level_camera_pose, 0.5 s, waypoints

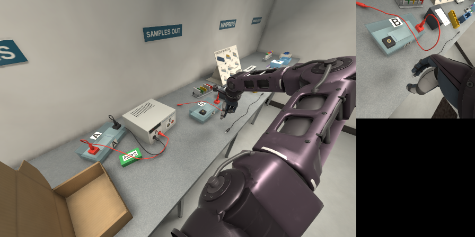R 227 413 502, -22 93 -30, 46 37 81, 30, tips 13 18 104, 20 61 105, 5 61 105, -9 34 55, -18 33 50. Base. Head -50 40. Camera 543, 0 65 76, 100 0 0
R557603376478593470546537581030t500500500i500500500m500500500r500500500l500500500 B500500500 E500500

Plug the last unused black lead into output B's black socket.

R565606378493598480491519598030t500500501m500499500r500500499
